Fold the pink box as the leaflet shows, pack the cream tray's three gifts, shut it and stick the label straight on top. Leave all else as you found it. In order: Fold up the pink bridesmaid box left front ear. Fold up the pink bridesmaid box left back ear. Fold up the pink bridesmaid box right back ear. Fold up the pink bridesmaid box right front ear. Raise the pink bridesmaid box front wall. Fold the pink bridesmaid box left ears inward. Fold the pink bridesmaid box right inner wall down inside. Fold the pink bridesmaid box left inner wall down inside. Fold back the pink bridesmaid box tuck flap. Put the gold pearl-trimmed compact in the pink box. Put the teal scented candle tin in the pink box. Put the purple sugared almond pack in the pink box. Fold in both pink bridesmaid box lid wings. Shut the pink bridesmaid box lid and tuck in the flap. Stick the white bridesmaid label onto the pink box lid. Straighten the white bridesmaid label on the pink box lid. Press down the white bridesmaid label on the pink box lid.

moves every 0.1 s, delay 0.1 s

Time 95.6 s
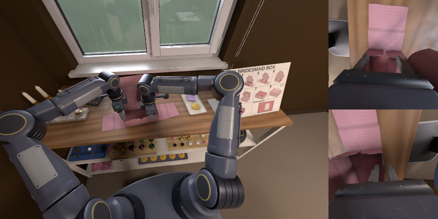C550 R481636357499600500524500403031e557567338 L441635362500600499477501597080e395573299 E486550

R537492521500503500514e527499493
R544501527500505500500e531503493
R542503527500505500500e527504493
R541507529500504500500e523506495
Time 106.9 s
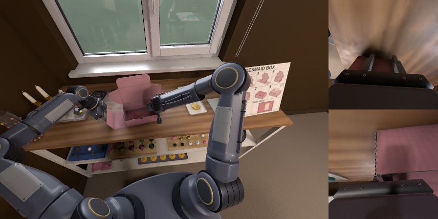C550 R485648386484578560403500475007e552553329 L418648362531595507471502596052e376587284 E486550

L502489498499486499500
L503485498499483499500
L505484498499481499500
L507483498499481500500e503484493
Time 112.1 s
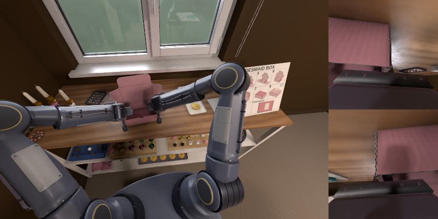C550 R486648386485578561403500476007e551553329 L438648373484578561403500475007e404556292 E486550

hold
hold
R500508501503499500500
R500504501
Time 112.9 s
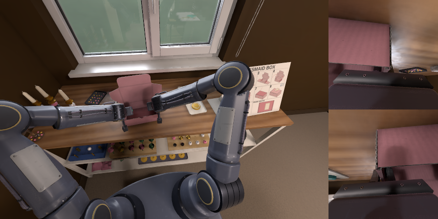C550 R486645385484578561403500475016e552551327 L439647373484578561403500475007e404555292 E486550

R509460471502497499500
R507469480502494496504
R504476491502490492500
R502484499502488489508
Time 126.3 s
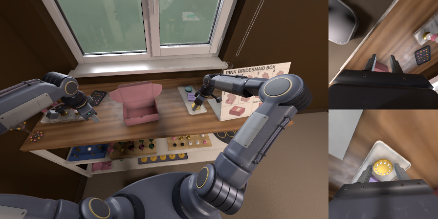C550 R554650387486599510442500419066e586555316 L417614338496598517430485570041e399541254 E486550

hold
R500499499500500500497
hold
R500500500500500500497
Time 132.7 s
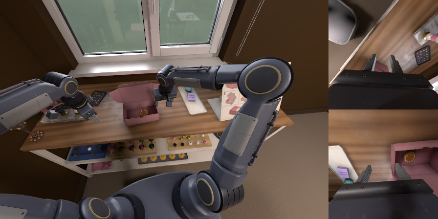C550 R503625372494597522403500476070e561539310 L417614338496598517430485570041e400541254 E486550

R545501516498500499503e517504498
R539501525e513508506
R532501533501501500500e508511513
R527502541503501500500
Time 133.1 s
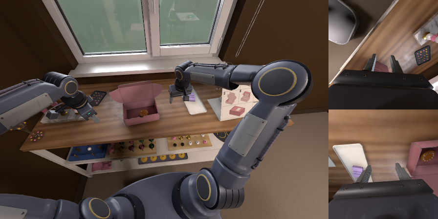C550 R520626377495598519403500476070e568540308 L417614338496598517430485570041e400541254 E486550

R523503546504500500500
R522503549504500501500
R521503549504500501500
R521502548505500501500
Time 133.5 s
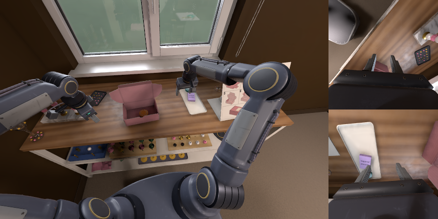C550 R531627395495597522403500476073e569547317 L417614338496598517430485569041e400541254 E486550

R521503548505500501500
R522505547504500501500
R520510545504500500500
R517517538
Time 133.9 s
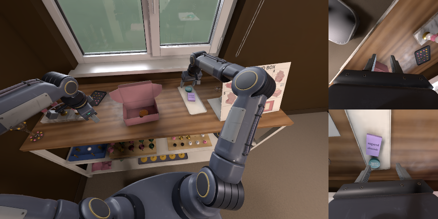C550 R541629418493596528403499476073e569557328 L417614338496598517430485569041e400541254 E486550

R515523529
R510519518
R504510508
R500502502
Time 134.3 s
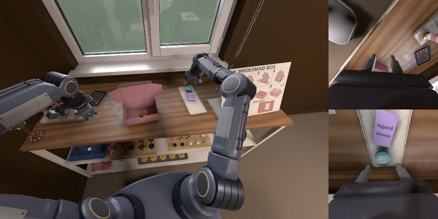C550 R547636430493595529403500476073e567569337 L417614338496598517430485569041e400541254 E486550

R500499500
hold
hold
L512502506499493499497
L525504513499486498500
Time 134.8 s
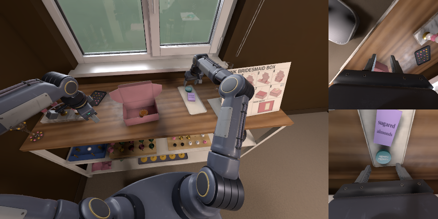C550 R547638431493595530403500476073e567570338 L417614338496598517430485569041e400541254 E486550

L532506517499483497500
L531506517499482497497
L531506517498482497500e503511535
L531506517499482497497e505511535
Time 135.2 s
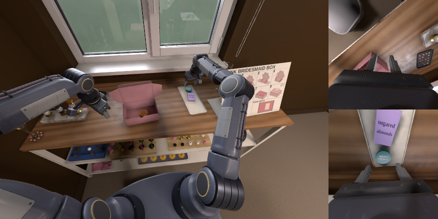C550 R547638431493595530403500476073e567570338 L429616345496599514415489552035e400544266 E486550

L531506516499482497500
L532506515499482497497
L532507513499483497500
L532509512499482497497
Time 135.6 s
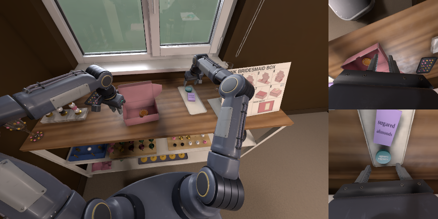C550 R547638431493595530403500476073e567570337 L440619351496599511405493532029e404547280 E486550

L533510511499482497500
R500501499 L533510510499482498497
R499513497 L534510510499482498500e519510526
R499524496 L534511509499482498497
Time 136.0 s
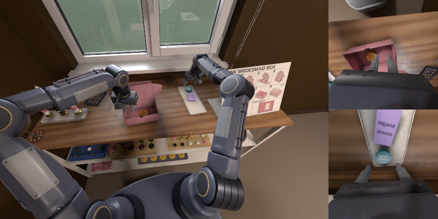C550 R547638431493595530403500476073e567570337 L455623357497600508400497504023e411550290 E486550

R499525497 L531514508499483498500
R500517498 L527517507499486498497
R501508498 L517524505499491499500
R500502499500500500497 L508532502500495499497
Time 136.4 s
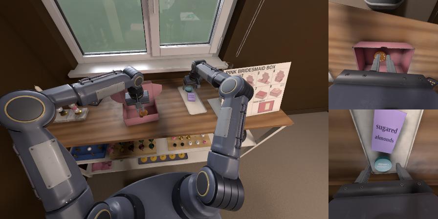C550 R547647430493595530403500476073e568572338 L468629361498600505402499480017e419554300 E486550

L502538500
L500538499501500500497e498517513
L499531500e498515511
L498520501501500500497
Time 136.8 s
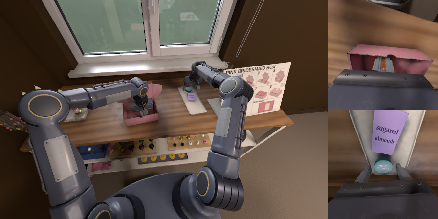C550 R547648430493595530403500476073e568572338 L471642362498600505403500475011e421559305 E486550

R500498498501500500497 L497509507504500501500
L496503513508500502497
R500499499500500500497 L496499517510500502500
L496498516510500502500
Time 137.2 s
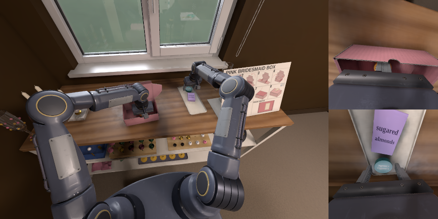C550 R547648430493595530403500476067e568572338 L470650365497599511403499475000e421561307 E486550

R499499499500500500497 L496498510507500501500
hold
R500498499500500500497 L499499500
R500499499
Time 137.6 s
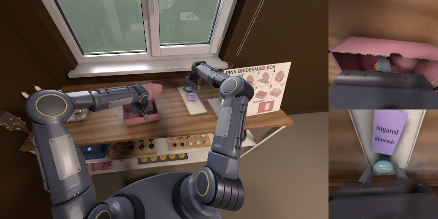C550 R547648430493595530403500476061e568572338 L469650369495598520403500475000e422560306 E486550

R499499499500500500497
hold
R499498499500500500497
hold
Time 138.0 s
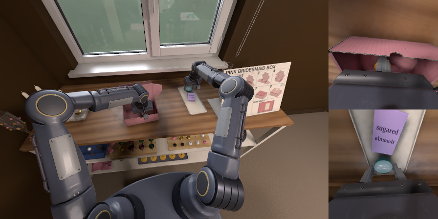C550 R547648430493595530403500476055e568572338 L469650370495598520403500475000e422560306 E486550

R499499499500500500497
hold
hold
R496478497 L500480493499501500500
R493459493e499485492 L500460487498502500500
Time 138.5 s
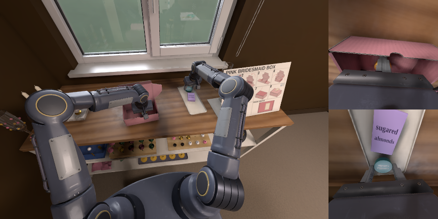C550 R547647430493595529403500476052e568572338 L469649369495598520403500476000e422560306 E486550

R487456481500500500500 L499449486498503500500
R482470469498500499500 L495452488498505501507
R478482459497500499500 L487461489498508501500e488489483
R476489453496500499500 L479472487499511502511e483492482
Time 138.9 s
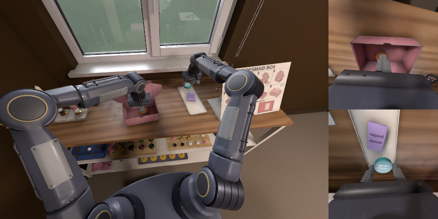C550 R541632421493596528403500476052e568562332 L468629364496598518402499482000e420552298 E486550

R475491451496500499500 L472482486499514503500
R474490450496500499500 L469487484499516503507
R475490450496500499500 L466491484499517503500
R473491450495500499500 L465491484499517503507
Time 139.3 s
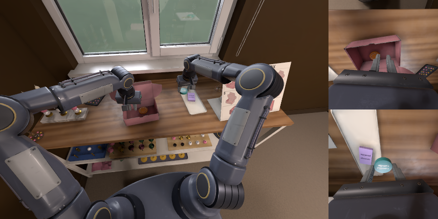C550 R531629401495597523403501476052e568550321 L456622359496598517400495502018e413548290 E486550

R472492453496500500500 L465491484499517503500
R469494457 L466491484499517503506
R463496464 L467492484499517503500e484497475
R458499471501500500500 L468492485499518503503e485497476
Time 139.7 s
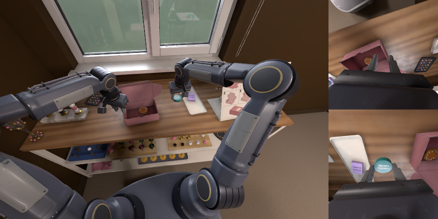C550 R518626383495598520403500476052e566542312 L442619353496598517404491527031e405545278 E486550

R452501478503500501500 L469493485499518503500e488497476
R450503482504500501500 L471493486500517503503
R447504484504499501500 L470494486500517503500
R448503484504499501500e474503511 L471494487499517503500
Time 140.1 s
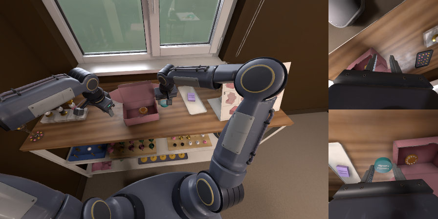C550 R501627375495597523403500477052e558540312 L430616347496598517413488548037e400544268 E486550

R451503485504500502500e474504510 L473494487499517503500
R456503486504500502500e474503508 L476495488499515503503
R470501490503500501500 L484496491500510502500
R485500495502500501500 L492498496500505501500
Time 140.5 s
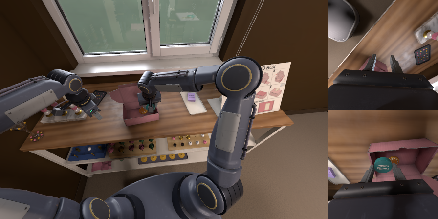C550 R479628368493595529403500476052e548542316 L418614342496598517429486568040e399542259 E486550

R496500498 L498498498500502501500
L500499499
hold
hold
hold
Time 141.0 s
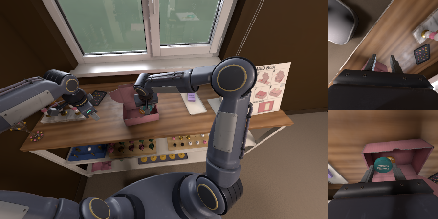C550 R476629367493595530403500476052e545542317 L417614341496598517431485570040e399542257 E486550

R501499500
R502499500 L502499500
hold
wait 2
R502508499
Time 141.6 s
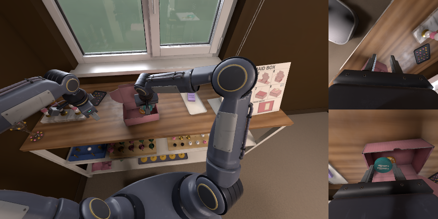C550 R477629368493595530403500476052e545542317 L417614342496598517431485570040e399542257 E486550

R502518499
R501525499
R501528499
R501529499
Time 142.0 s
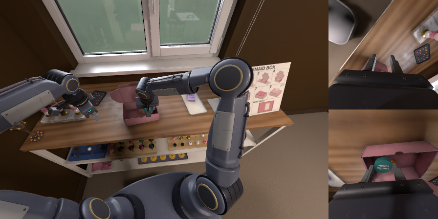C550 R477634368493595530403500476052e544543318 L417614342496598517431485570040e399542257 E486550

R501527499
R501521499
R500514499
R500506500
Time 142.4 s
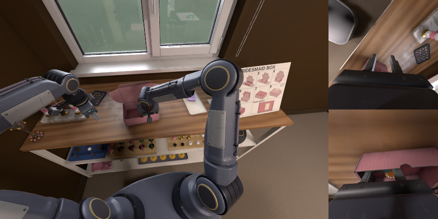C550 R477646367493595530403500476052e540546322 L417614342496598517431485570040e399542257 E486550

R500502499500499500511
hold
R501499499500500500500
hold
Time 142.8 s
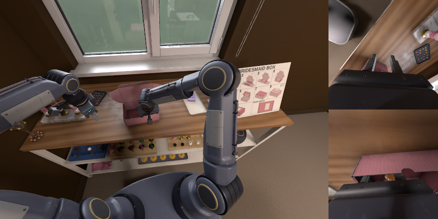C550 R477648368492595530403500475052e539547323 L417614342496598517431485570040e399542257 E486550

hold
hold
hold
hold
R501481499
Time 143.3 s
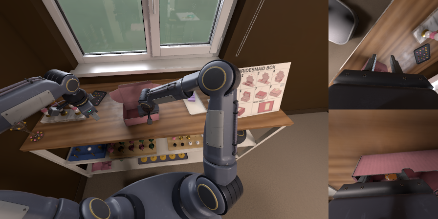C550 R477648368493595530403500476063e539547323 L417614342496598517431485570040e399542257 E486550

R501462499
R502450500e517489486
R505453501
R519464505498502500500
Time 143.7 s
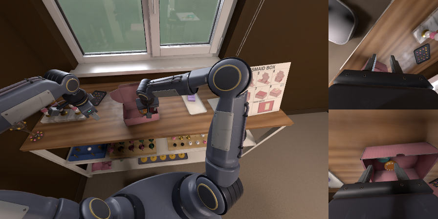C550 R477636368492595530403500475063e544543318 L417614342496598517431485570040e399542257 E486550

R533479509497504499503
R546491514496505499500
R551497515495505499500
R554499515495506499500
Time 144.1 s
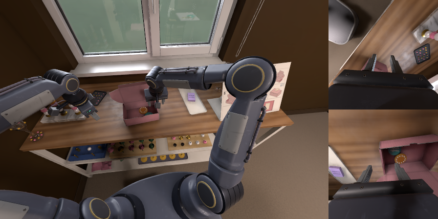C550 R489625371494596527402500480066e553540314 L417614342496598517431485570040e399542257 E486550

R552500515496505499500
R552500517496506499500
R550501519496506499500
R546502524497506499500e515508507
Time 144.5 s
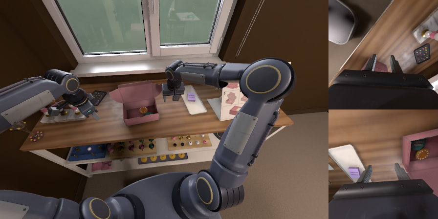C550 R511625378497598521401500488066e562540311 L417614342496598517431485570040e399542257 E486550

R544503529498506500500
R541504533499506500500
R540505536500506500500
R538508536501506500500
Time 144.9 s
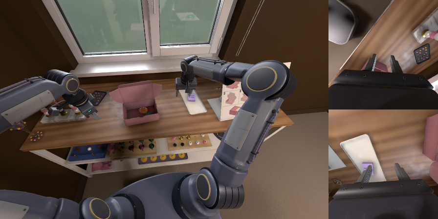C550 R532627392499599517400500497066e567544315 L417614342496598517431485570040e399542257 E486550

R537512535501506499500
R532519529500505499500
R526524523500504500500
R516519514501503500500
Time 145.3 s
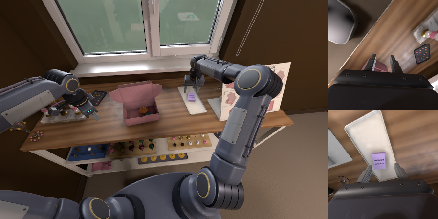C550 R546634406501599517400500505066e568552323 L417614341496598517431485570040e399542257 E486550

R509510507
hold
hold
hold
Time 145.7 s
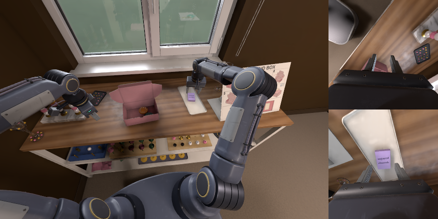C550 R549638409501598517400500507066e569556326 L417614341496598517431485570040e399542257 E486550

hold
hold
R499499499
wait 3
R499517500500500500497
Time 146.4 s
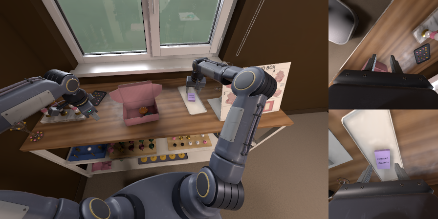C550 R549638409501598518400500507066e569556326 L417614341496598517431485570040e399542257 E486550

R498532502
R499532501
R500518500
R501507499
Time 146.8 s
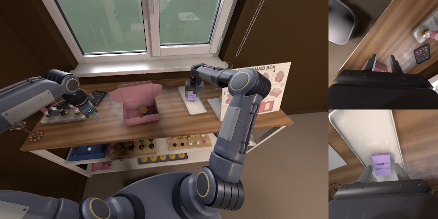C550 R548647409502599517400500507065e569559329 L417614341496598517431485570040e399542257 E486550

R500502499
hold
R500499499500500500497
hold
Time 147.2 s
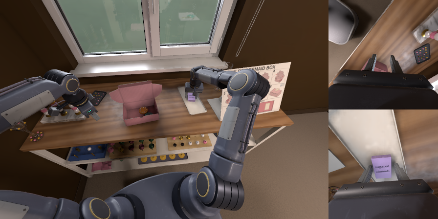C550 R549650409502598517400500507063e569560330 L417614341496598517431485570040e399542257 E486550

R500499499500500500497
hold
R500499499500500500497
hold
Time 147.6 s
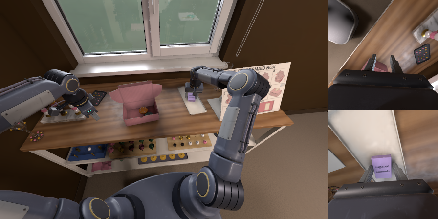C550 R549650409502598517400500507057e569560330 L417614341496598517431485570040e399542257 E486550

R500499500500500500497
hold
R500499499500500500497
hold
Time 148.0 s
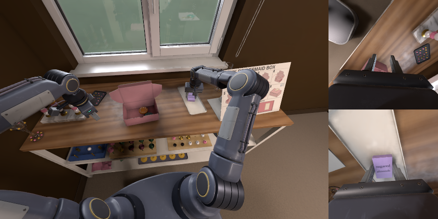C550 R549650409502599517400500507051e569560330 L417614341496598517431485570040e399542257 E486550

R500499499500500500497
hold
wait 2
R498478498
R494458496
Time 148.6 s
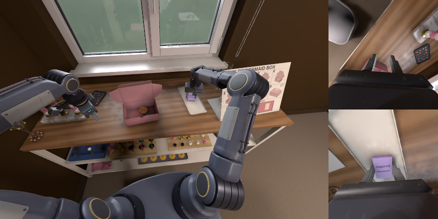C550 R549650409502599517400500507049e569560330 L417614341496598517431485570040e399542257 E486550

R487454489501498500500e499482484
R480465480500497500500
R474478472500496500500
R467483465500495500500
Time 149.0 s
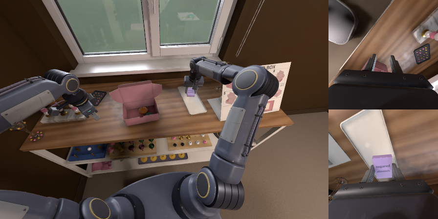C550 R545635406501598518400500505049e568553324 L417614341496598517431485570040e399542257 E486550

R464487461500494500500
R463488461500493500500
R462490464500494500500
R460491468500495501500
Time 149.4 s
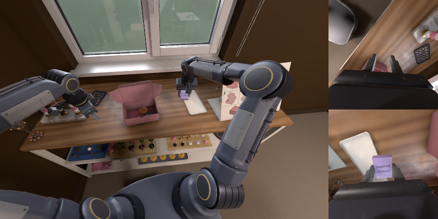C550 R529628390500598518400501497049e566544315 L417614342496598517431485570040e399542257 E486550

R457495474499495501500
R454497478499495500500
R451500483500496500500e482503512
R449501486500496500500
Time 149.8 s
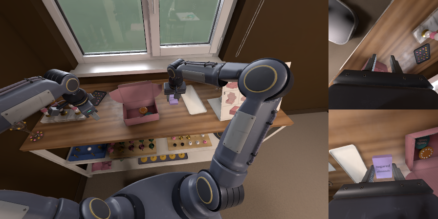C550 R511626379498598517401500489049e561541313 L417614342496598517431485570040e399542257 E486550

R448503487500496500500
R449502487500497500500
R448502487500497501500
R449502488500496501500
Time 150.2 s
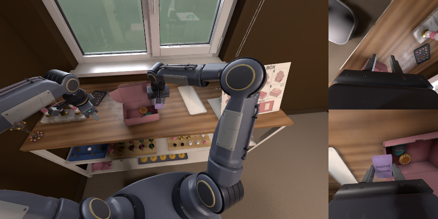C550 R489627373498598517401501484049e550543318 L417614342496598517431485570040e399542257 E486550

R449502487500496500500
R450502487500496500500
R452502488500497501500
R457501490500497501500
